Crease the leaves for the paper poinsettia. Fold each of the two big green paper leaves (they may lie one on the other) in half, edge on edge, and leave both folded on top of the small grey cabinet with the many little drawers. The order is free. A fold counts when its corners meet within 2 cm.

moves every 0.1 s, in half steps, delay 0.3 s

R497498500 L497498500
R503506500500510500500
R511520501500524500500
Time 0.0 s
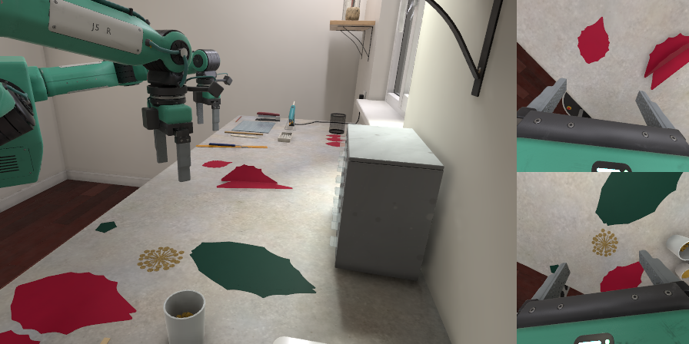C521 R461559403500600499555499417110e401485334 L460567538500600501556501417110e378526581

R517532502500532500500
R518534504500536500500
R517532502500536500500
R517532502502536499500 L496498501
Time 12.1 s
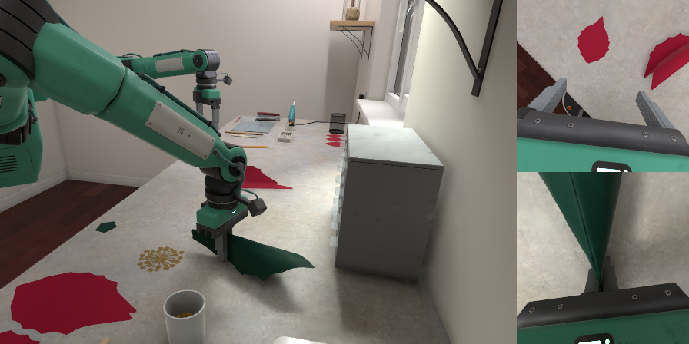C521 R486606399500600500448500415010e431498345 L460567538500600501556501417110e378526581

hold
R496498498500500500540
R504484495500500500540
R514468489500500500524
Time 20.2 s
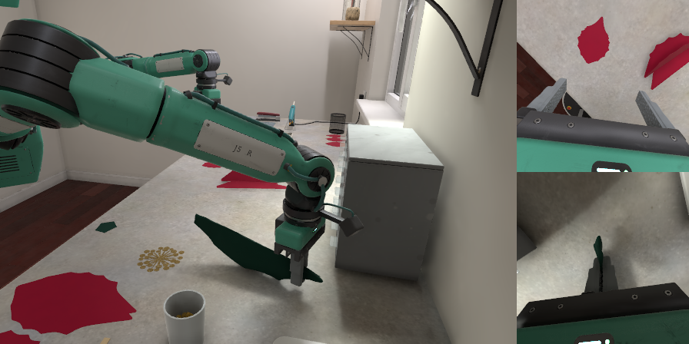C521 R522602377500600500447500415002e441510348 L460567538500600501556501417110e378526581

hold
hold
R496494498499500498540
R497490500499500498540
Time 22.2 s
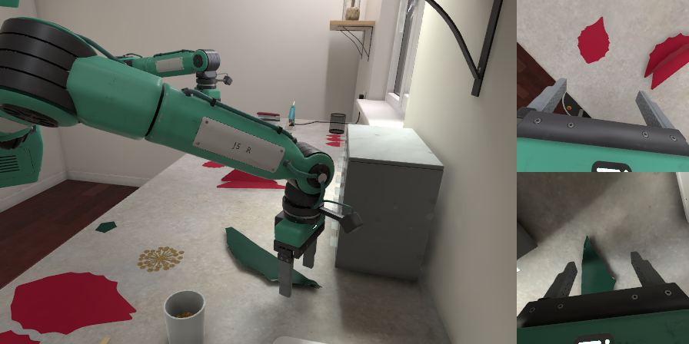C521 R522600377500600500447500415085e440510348 L460567538500600501556501417110e378526581

hold
R484484515500506500506
R470472533500512500512
R457472549500518500500
R448482557500522500500e493468508
R449492559500522500500
R453500554500520500503
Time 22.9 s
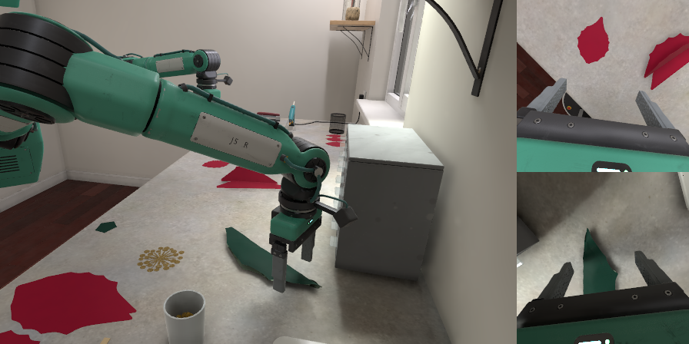C521 R520598380500600500444500417097e439508347 L460568538500600501556501417110e378526581

R460502543500516500500
R468502534501512502500
R480500520501508502500
hold
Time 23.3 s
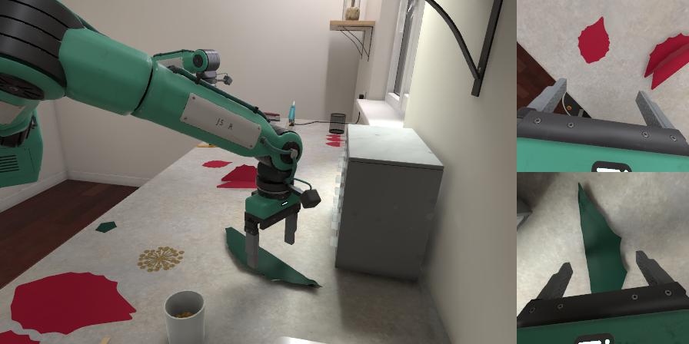C521 R510596392501600499431500427100e437501348 L460567538500600501556501417110e378526581

hold
R497496500
R496498501
R487510500
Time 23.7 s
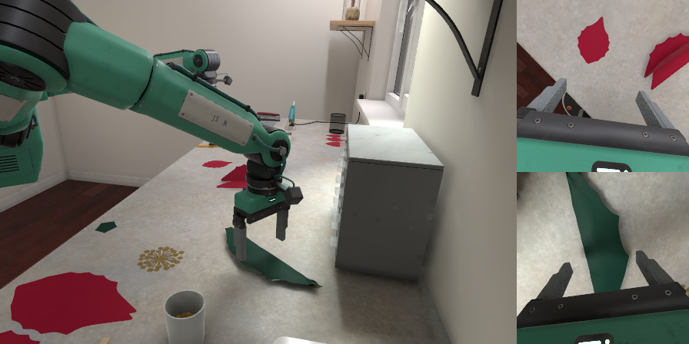C521 R506597396500600500427500432100e437500349 L460567538500600501556501417110e378526581

R480524500502500499497
R482530499
R487530500500500500497
R492526499e513506510
R494518499
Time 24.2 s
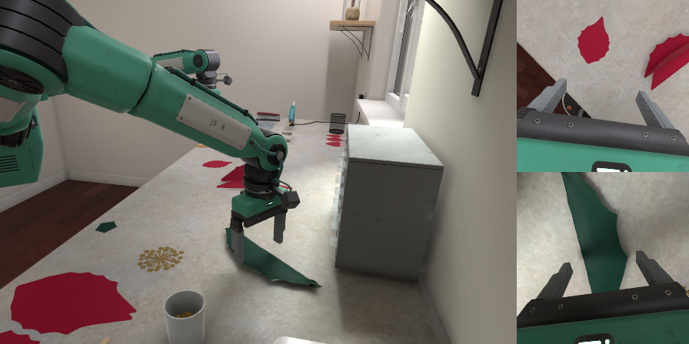C521 R504600396500600500427500432097e437501348 L460567538500600501556501417110e378526581

R497508500
R497502500
hold
R497502500502500499497
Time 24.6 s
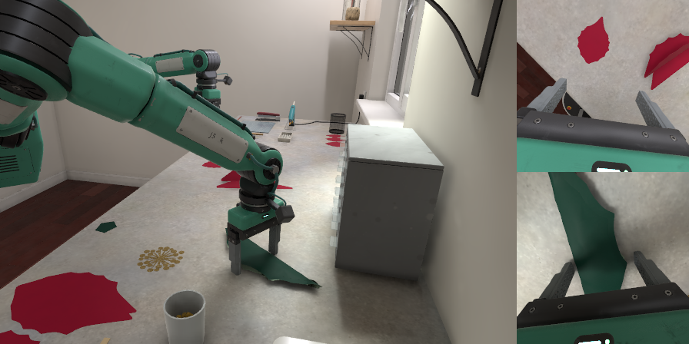C521 R503606396500600500427500432094e438502349 L460568538500600501556501417110e378526581

hold
R498502501502500499497
hold
hold
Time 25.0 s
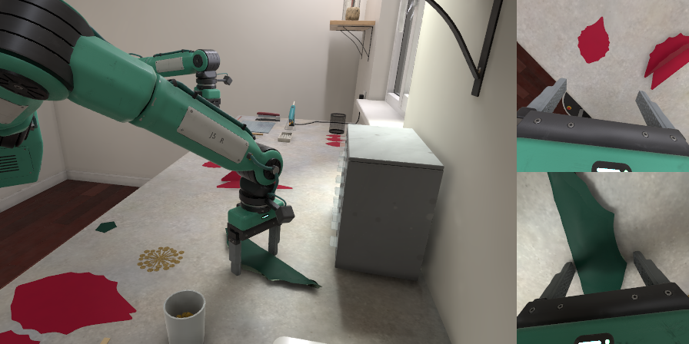C521 R503606396500600500427499432091e438502349 L460567538500600501556501417110e378526581

hold
R497502500500500497497
hold
R497502500502500499497
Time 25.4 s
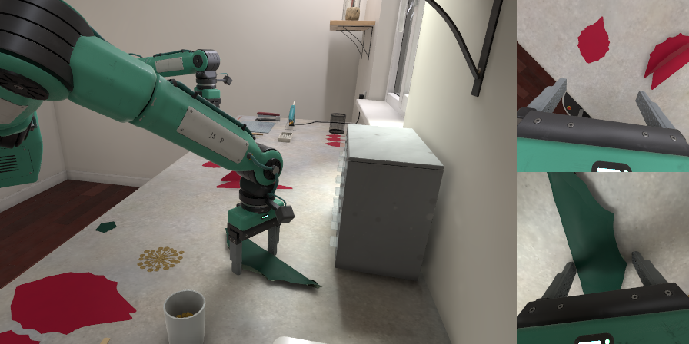C521 R503606396499600499427499432088e438502350 L460567538500600501556501417110e378526581

hold
R498502501502500499497
hold
hold
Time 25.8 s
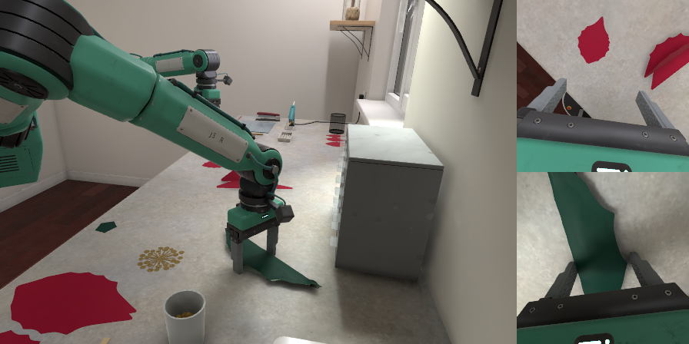C521 R503606396500600499427499432082e438502349 L460567538500600501556501417110e378526581

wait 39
R498486501
R498470501
R498456501502500499497
R496450501502500499496
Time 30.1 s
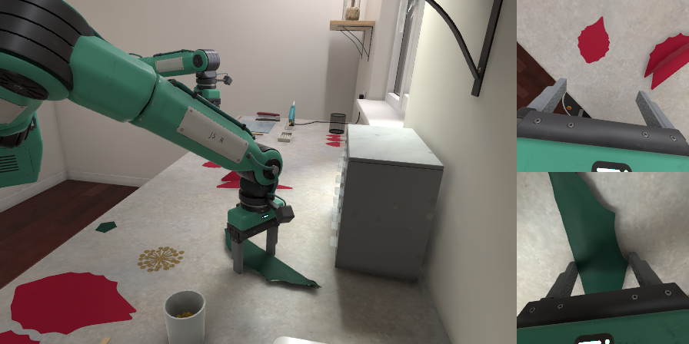C521 R503606396500600499427499432080e438502350 L460567538500600501556501417110e378526581

R496454501
R497462500500500500497
R497478500
R497492500500500500497
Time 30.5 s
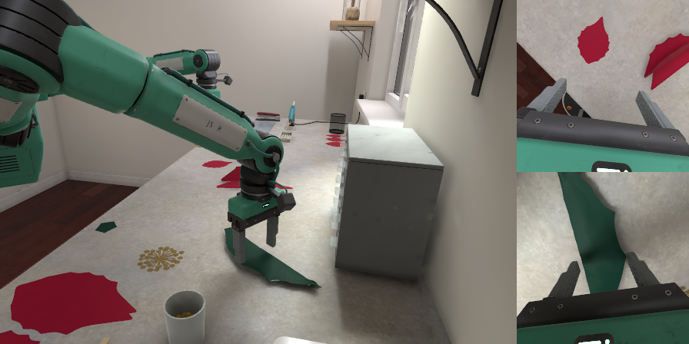C521 R503598396500600500427500432075e435500348 L460567538500600501556501417110e378526581

hold
R497498500499500498497
hold
R496498501500500500497
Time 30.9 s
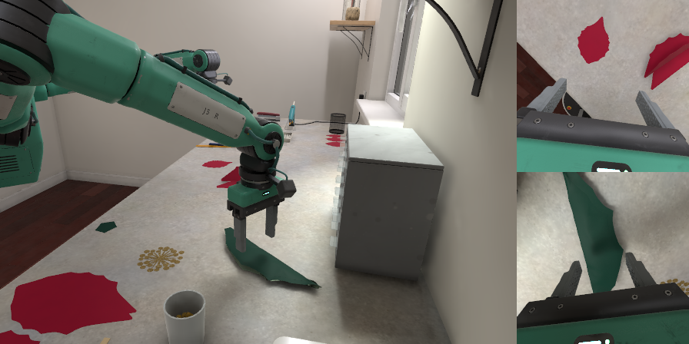C521 R503594396500600500427500432069e434498347 L460567538500600501556501417110e378526581

hold
R497498500500500500497
hold
R497496500500500500497
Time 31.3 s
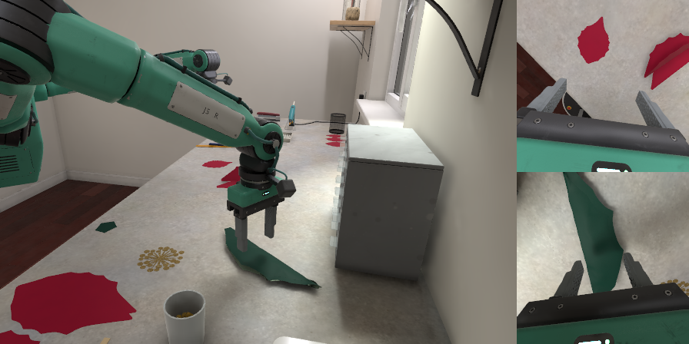C521 R503594396501600500427500432063e434498347 L460567538500600501556501417110e378526581

hold
R496498501500500500497
R496498501
R497496500500500500497
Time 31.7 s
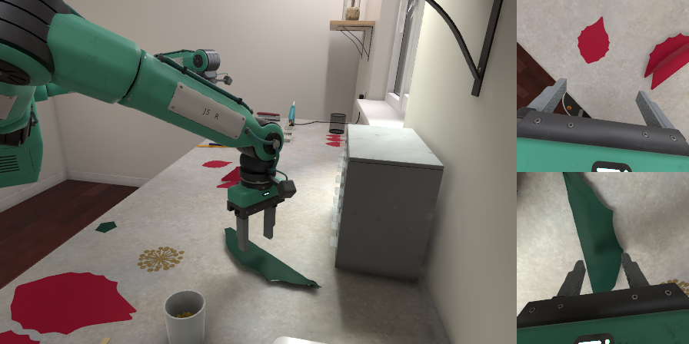C521 R503594396500600500427500432057e434498347 L460567538500600501556501417110e378526581

R497496500
R497498500499500498497
R496498501
R496496501500500500497
